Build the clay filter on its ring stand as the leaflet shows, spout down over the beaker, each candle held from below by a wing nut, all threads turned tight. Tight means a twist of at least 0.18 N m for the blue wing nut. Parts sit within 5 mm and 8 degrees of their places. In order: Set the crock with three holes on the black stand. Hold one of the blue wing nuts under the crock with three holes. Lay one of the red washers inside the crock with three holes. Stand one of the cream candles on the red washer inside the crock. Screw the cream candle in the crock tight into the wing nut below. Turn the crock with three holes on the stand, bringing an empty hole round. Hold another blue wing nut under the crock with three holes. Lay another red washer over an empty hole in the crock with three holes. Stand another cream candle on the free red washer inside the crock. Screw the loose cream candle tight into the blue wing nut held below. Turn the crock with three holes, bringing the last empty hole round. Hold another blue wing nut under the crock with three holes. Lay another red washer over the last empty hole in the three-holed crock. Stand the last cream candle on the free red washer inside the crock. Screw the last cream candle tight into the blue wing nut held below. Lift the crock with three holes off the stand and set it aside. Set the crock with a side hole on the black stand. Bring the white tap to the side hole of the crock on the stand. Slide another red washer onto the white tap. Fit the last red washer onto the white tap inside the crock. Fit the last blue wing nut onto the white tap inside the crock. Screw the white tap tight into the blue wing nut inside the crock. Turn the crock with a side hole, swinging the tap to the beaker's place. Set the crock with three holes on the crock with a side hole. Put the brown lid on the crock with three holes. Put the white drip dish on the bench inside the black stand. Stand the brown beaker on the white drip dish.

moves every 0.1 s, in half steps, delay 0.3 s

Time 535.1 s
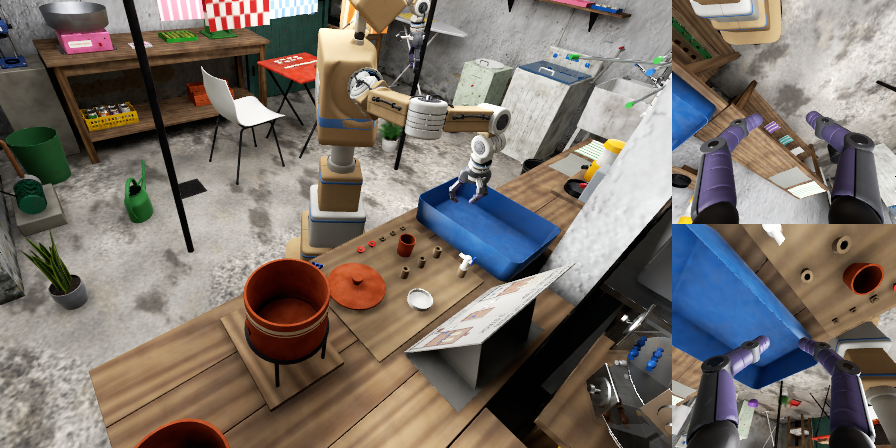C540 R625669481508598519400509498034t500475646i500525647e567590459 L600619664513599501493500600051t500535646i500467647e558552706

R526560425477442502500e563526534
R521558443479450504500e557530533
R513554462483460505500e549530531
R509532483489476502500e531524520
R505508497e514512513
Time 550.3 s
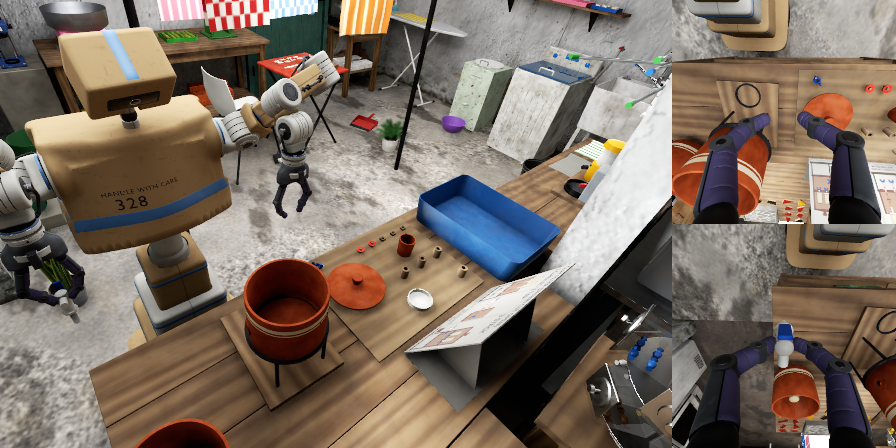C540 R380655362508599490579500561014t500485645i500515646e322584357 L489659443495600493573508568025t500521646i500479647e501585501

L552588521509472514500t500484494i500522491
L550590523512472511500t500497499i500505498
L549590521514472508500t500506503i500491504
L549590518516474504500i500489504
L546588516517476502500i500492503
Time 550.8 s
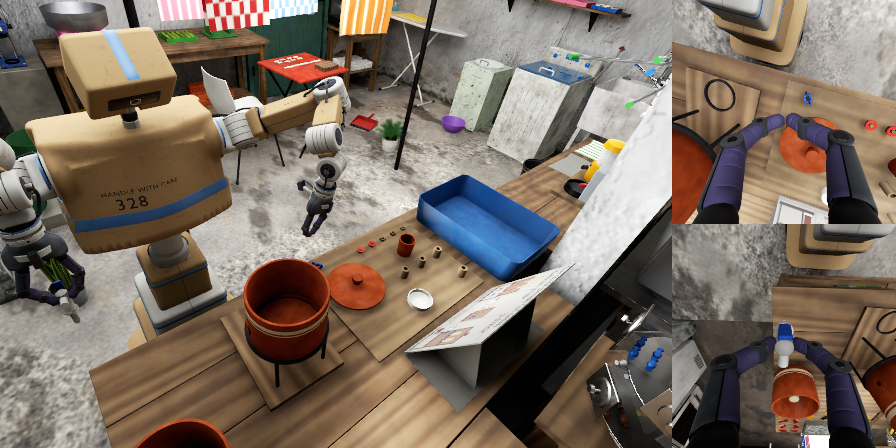C540 R379655362508599490579500561014t500485645i500515646e322584357 L503684448479598499552512584000t500509643i500496642e510601501

L534580513514480500500
L520566508510486498500e508546466
L509538505506492497500e505534480
Le501514490
hold
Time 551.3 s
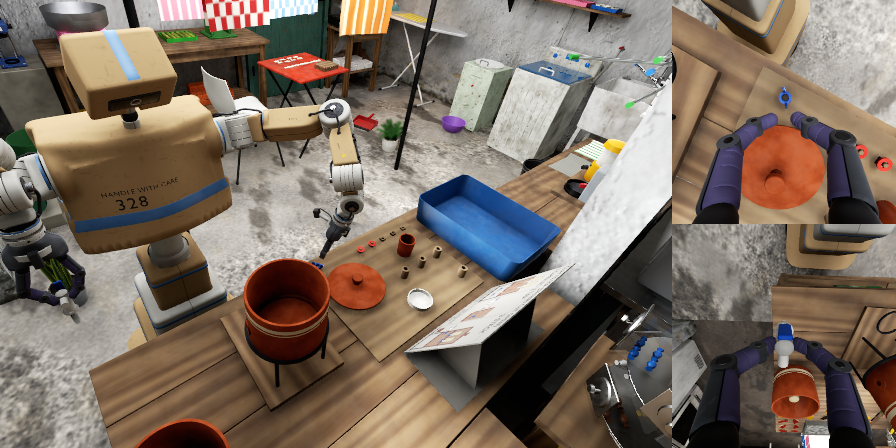C540 R380655362508599490579500561014t500485645i500515646e322584357 L513706452475596508534501594014t500516646i500485647e513613492

hold
L497496500
hold
L499498499
L497498497
hold
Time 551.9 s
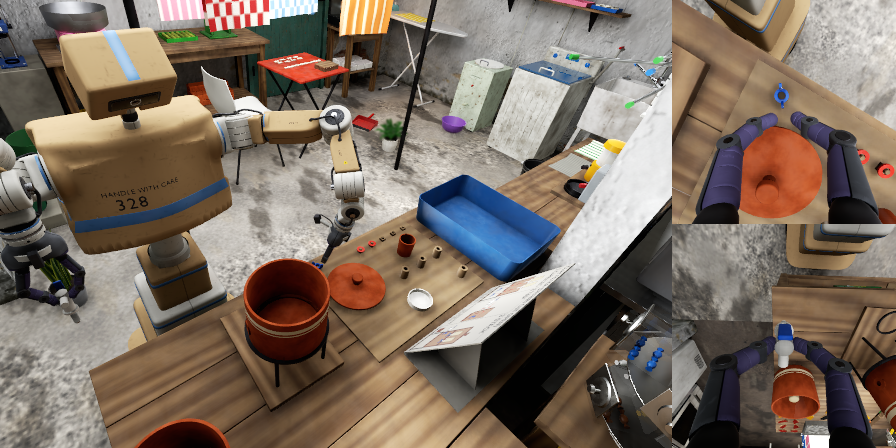C540 R380655362508599490579500561014t500485645i500515646e322584357 L514708452476597508533500594015t500516646i500485647e513614492

L497496500
hold
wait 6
L490516505500496500500
L485534508500492500500
L485540508500492500500e504540501
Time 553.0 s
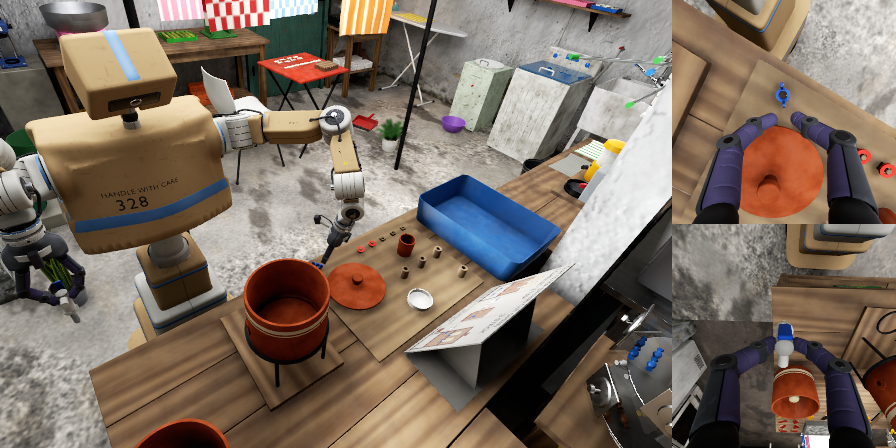C540 R380655362508599490579500561014t500485645i500515646e322584357 L514708452476597508533500594015t500516646i500485647e513614491

L490534505500494500500
L493528504500496500500
L496520502
hold
L497500500
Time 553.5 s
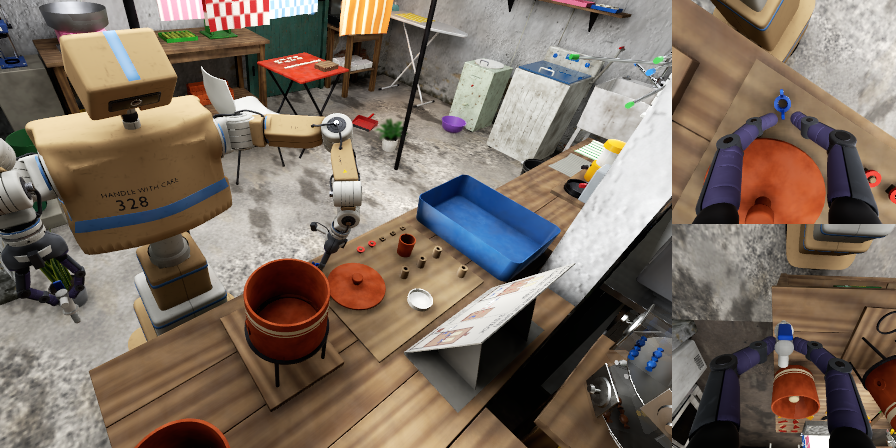C540 R380655362508599490579500561014t500485645i500515646e322584357 L511717453475597508528500596015t500516646i500485647e514621492

hold
Lt500494500i500505500
hold
Lt500494500i500505500
Lt500494500i500505500
Lt500494500i500505500
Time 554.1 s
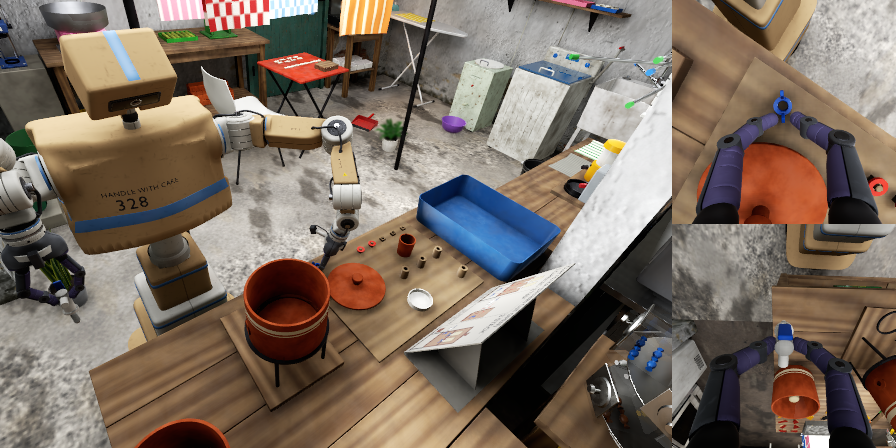C540 R380655362508599490579500561014t500485645i500515646e322584357 L511719453475597508528500596008t500512646i500488647e514622492

Lt500498500i500503500
Lt500490494i500516492
Lt500480488i500530482
Lt500473482i500539472
hold
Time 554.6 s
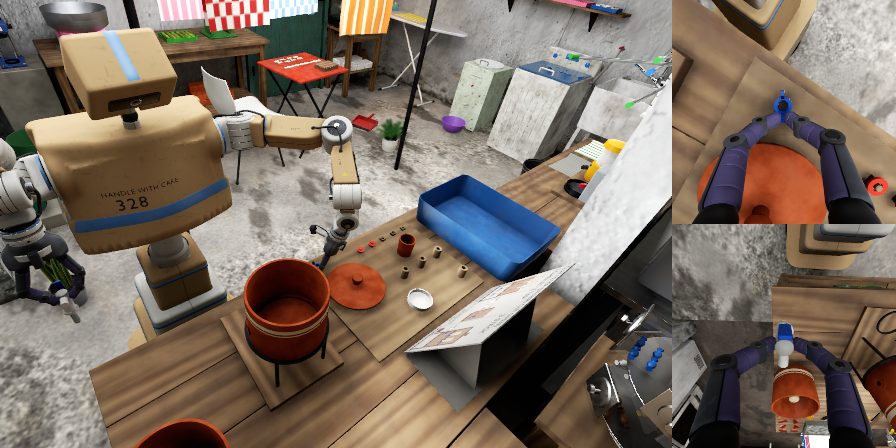C540 R380655362508599490579500561014t500485645i500515646e322584357 L511719453475597507528500596000t500507647i500491647e514622492

hold
Lt500475484
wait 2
L499490501
L499484501
L497480500
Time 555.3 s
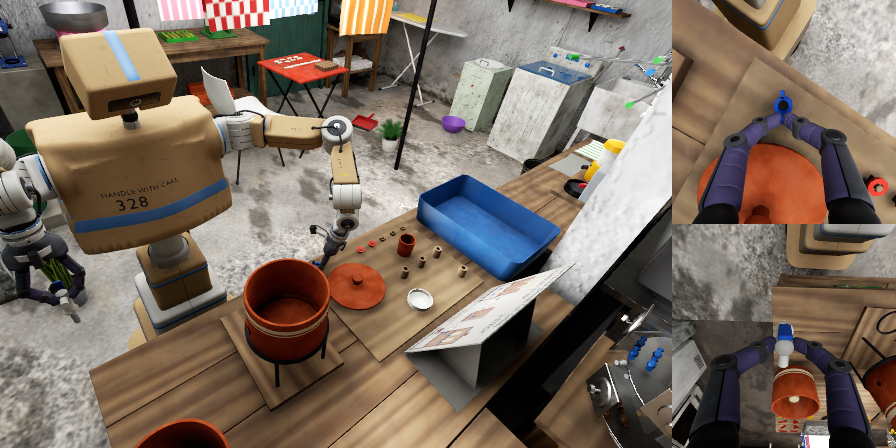C540 R380655362508599490579500561014t500485645i500515646e322584357 L511719453475597507528500596000t500506645i500492646e514622492

L497482503500496500500
L497488509500476500500
L496494513497452500500
L496498516497436500500
L499500516497430500500
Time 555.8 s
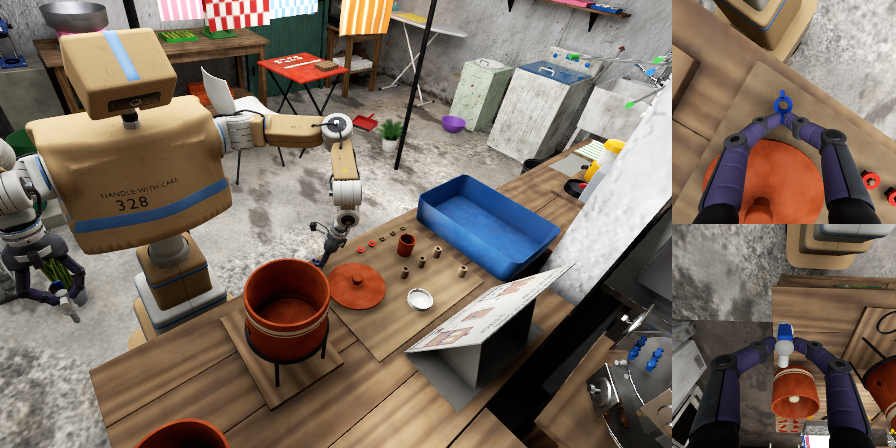C540 R379655362508599490579500561014t500485645i500515646e322584357 L511715453475597506521500598000t500506645i500492646e514621495

L497504511499444501500
L497506506499460501500
L497510503499480501500
L496512502500492500500t500481490i500531481e500502497
Lt500493497i500512495e501498493
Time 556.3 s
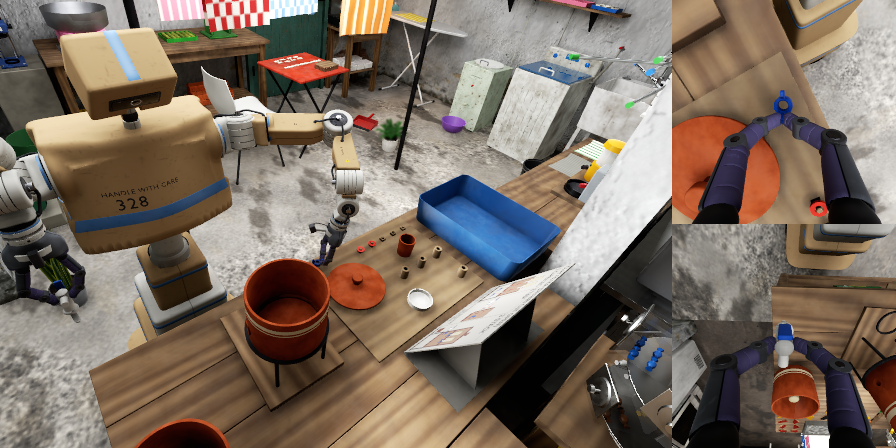C540 R380655362508599490579500561014t500485645i500515646e322584357 L511717456475596491471502596000t500506645i500492646e514625509

L497500500t500501500i500499500
Lt500503500i500497500
Lt500504500i500495500
Lt500508500i500493500
Lt500508500
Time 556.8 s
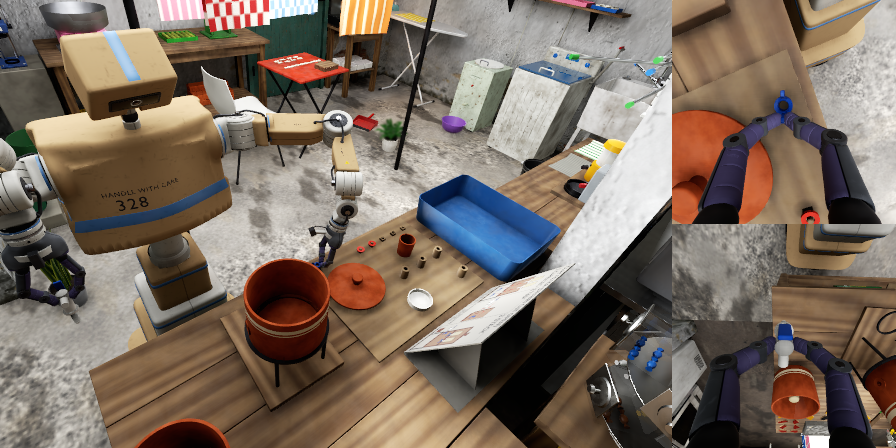C540 R380655362508599490579500561014t500485645i500515646e322585357 L511719456475596490467501595002t500508646i500490647e514625509

Lt500505500i500497500
hold
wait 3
L501478501
L503458503
L503448503
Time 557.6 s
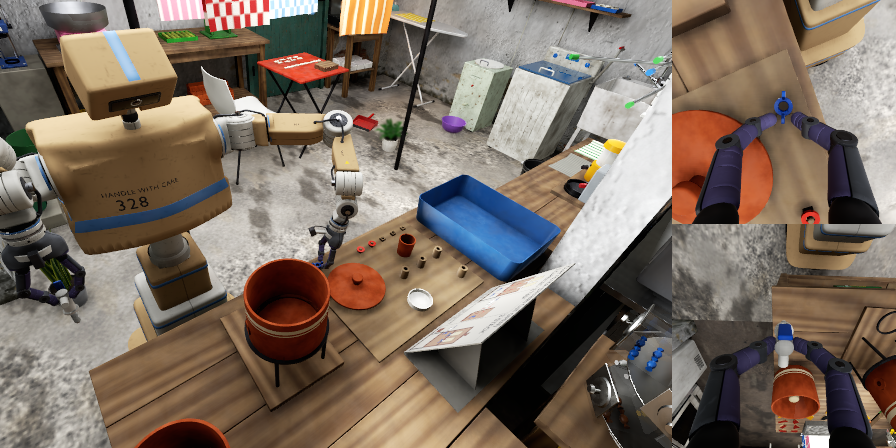C540 R380655362508599490579500561014t500485645i500515646e322585357 L511719456475596490468501595016t500516646i500484647e514625509

L502452504
L500470503
hold
hold
hold
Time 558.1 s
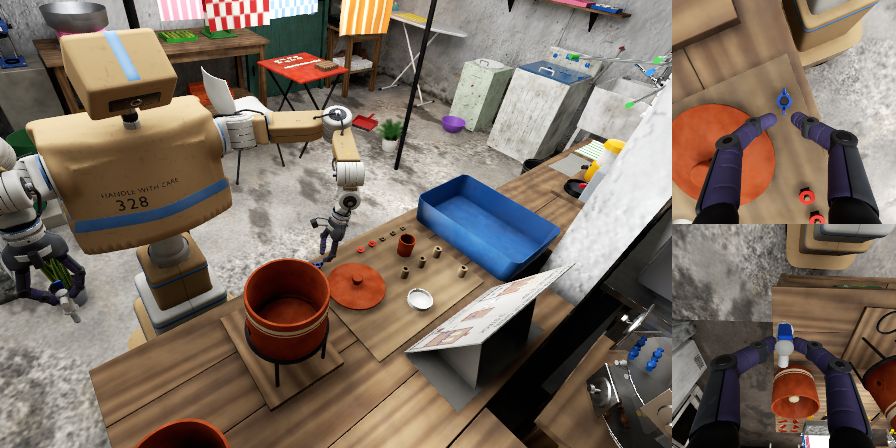C540 R380655362508599490579500561014t500485645i500515646e322585357 L512709456476596490468502595016t500516646i500484647e514622512

Lt500501501
Lt500509503i500492502
Lt500527506i500473505
Lt500545503i500455503
Lt500545498i500452498
Lt500532495i500465495
